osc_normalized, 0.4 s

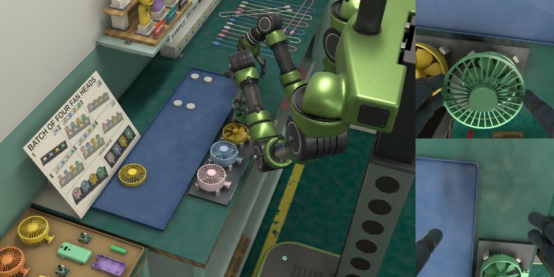R 462 -458 120, 0 0 -100, -98 -18 0, 102, tips 0 -60 145, 12 59 146, -12 59 146. L 415 -296 101, 0 1 -100, 2 -100 -1, 86, tips 0 51 145, 12 -51 147, -12 -52 147. Base. Camera -18 1197 1348, 27 -68 -68, -93 -37 0

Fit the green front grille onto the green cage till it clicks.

[0.000, 0.000, 0.000, 0.000, 0.000, 0.000, -0.63, 0.000, 0.000, 0.000, 0.000, 0.000, 0.000, 0.000, 0.000, 0.000, -0.003, -0.004, -0.005, 0.000, 0.000, 0.000, -0.12, 0.000, 0.000, 0.000, 0.000, 0.000, 0.000, 0.000, 0.000, 0.000, 0.000, 0.000, 0.000]
